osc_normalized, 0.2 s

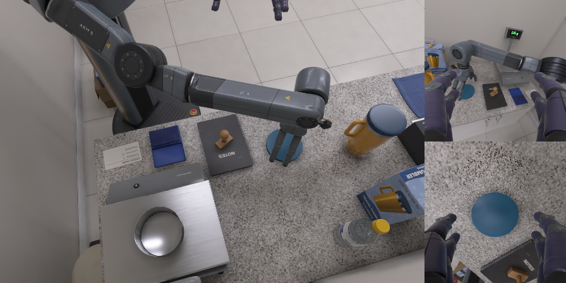R 800 -114 62, 0 0 -100, 16 -99 0, 151, tips 22 -88 176, 22 87 176, -22 88 176, -22 -88 176. L 562 11 380, 39 -84 -38, -87 -47 16, 151, tips 22 88 176, 22 -88 176, -22 -88 176, -22 88 176. Camera 806 -576 843, -24 37 -90, 86 51 -2

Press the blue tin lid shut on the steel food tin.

[0.000, 0.000, 0.000, 0.000, 0.000, 0.000, -1.00, 0.000, 0.000, 0.000, 0.000, 0.000, 0.000, 0.000, 0.000, 0.000, 0.000, 0.000, 0.000, 0.000, 0.000, 0.000, 0.000, 0.000, 0.000, -1.00, 0.000, 0.000, 0.000, 0.000, 0.000, 0.000, 0.000, 0.000, 0.000, 0.000, 0.000, 0.000]
